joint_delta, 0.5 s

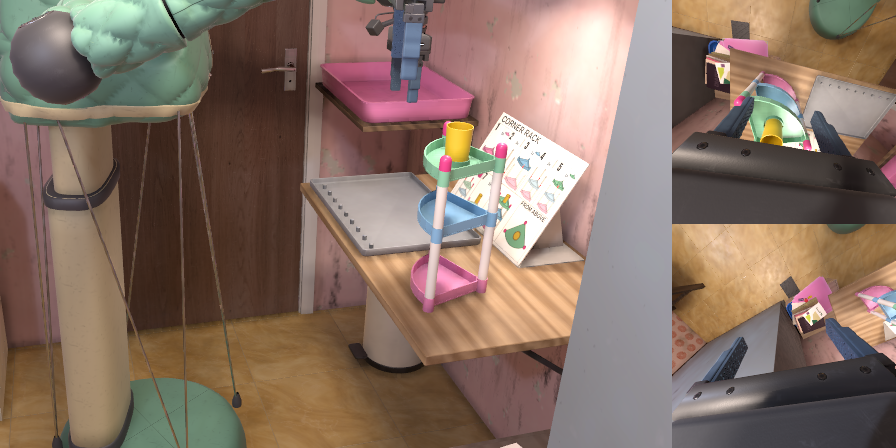R joints -59 85 86 103 93 -116 8, 523 -764 1463, 0 0 -100, 0 100 0, 110. L joints 84 7 -82 105 -94 98 -68, 599 -230 1274, 0 0 -100, -27 96 0, 80. Torso joints 915. Base. Camera 382 -1832 1712, 5 91 -42, 100 -3 5

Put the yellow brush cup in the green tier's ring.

R500500500501500500500500 L488494488517490492522500 B500500500
